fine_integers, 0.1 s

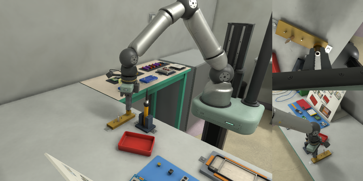R 483 -238 859, 0 0 -100, -85 -52 0, 11. Camera 992 252 1255, -69 -60 -41, -67 75 2
48321,-23797,85919,-27398,15368,18,1145

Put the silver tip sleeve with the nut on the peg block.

48339,-23728,84615,-27405,15353,-2,860
